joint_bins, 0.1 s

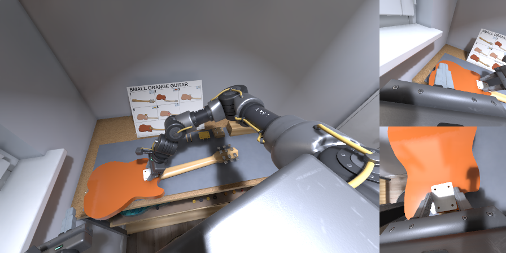R joints 69 23 -103 97 -40 -16 -106, 480 -25 76, 11 48 -87, 98 -21 0, 52. L joints -32 3 -13 142 14 -33 -10, 393 226 221, 97 -3 -26, -3 -100 0, 0. Torso joints 854. Base. Camera 118 -38 747, 58 -32 -75, -49 -87 0

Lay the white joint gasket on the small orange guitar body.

128 128 128 128 128 128 128 181 128 128 128 128 128 128 128 0 128 128 128 128
